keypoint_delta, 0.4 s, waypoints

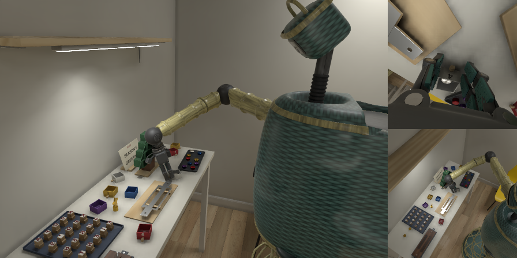R -114 690 1202, 29 95 10, -32 -1 95, 47. Base. Camera 722, 1 34 94, 100 -3 0

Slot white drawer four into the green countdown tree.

R500367509477500470531500467 B500500500
